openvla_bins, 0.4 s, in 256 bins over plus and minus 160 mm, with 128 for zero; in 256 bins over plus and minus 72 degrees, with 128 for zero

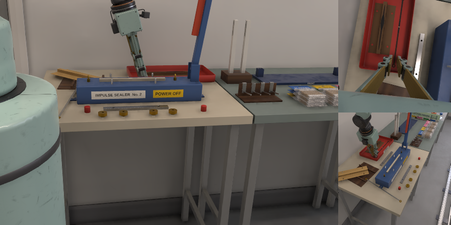R -106 -155 1432, 23 89 41, 24 35 -90, 18. Base. Camera 408, 4 -93 -36

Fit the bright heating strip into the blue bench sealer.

91 118 93 121 98 121 30 128 128 128
